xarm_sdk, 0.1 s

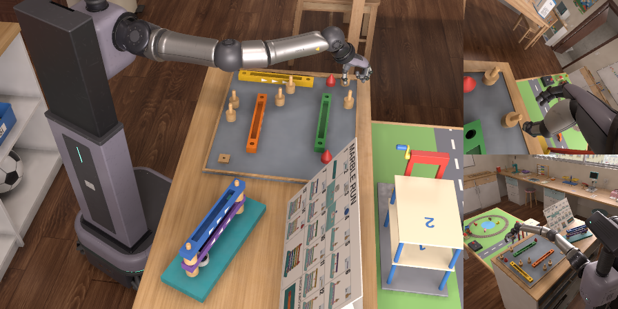R 408 -697 935, 0 0 -100, 77 -64 0, 43, tips 13 12 105, 20 67 106, 5 67 105, -9 34 56. Base. Camera -876 -1177 1961, 56 42 -71, 57 -82 -3
arm.set_servo_cartesian([407.9, -696.6, 934.9, 179.9, 0.2, 50.1])
arm.set_gripper_position(455)
arm.move_thumb(13.1, 11.5, 104.8)
arm.move_index(19.7, 67.2, 105.7)
arm.move_middle(5.3, 67.3, 105.4)
arm.move_ring(-8.6, 34.0, 55.7)
base.move(0.0, 0.0, 0.0)

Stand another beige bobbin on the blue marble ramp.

arm.set_servo_cartesian([407.8, -694.6, 927.9, 179.9, 0.2, 50.2])
arm.set_gripper_position(454)
arm.move_thumb(13.0, 11.2, 104.7)
arm.move_index(19.7, 67.6, 105.5)
arm.move_middle(4.7, 67.4, 105.4)
base.move(-0.3, 0.0, 0.0)
